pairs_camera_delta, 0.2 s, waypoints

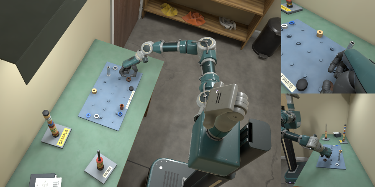R -76 -97 1550, -9 82 57, -100 -6 -6, 9, tips 18 30 106, 18 64 108, 6 43 74, -10 40 66, -21 39 59. Camera 1332, 10 -52 -85

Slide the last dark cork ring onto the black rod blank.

position x=+1 y=+2 z=+1 rotation rx=-0.5 ry=+2.0 rz=+3.2 grip=+13 thumb thumb_x=-1 thumb_y=-10 thumb_z=+0 index index_x=-1 index_y=+9 index_z=-1 middle middle_x=+0 middle_y=+0 middle_z=+0 ring ring_x=+0 ring_y=+1 ring_z=-1 little little_x=+0 little_y=+0 little_z=+0
